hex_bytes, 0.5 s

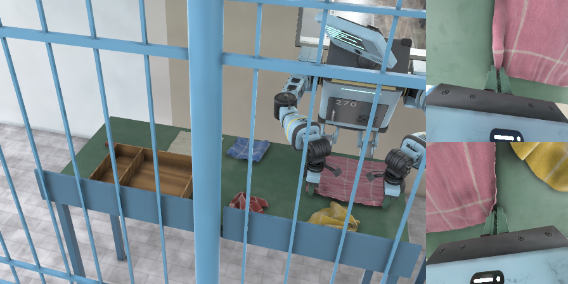R 381 1157 1313, 0 100 3, -27 3 -96, 3. L 648 1157 1242, 1 100 3, 27 -3 96, 5. Base. Camera 1170, 0 58 82, 100 0 0

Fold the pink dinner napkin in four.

7FA78671C78F8077FAFFF80187A72A8767F77FFFFF800800800
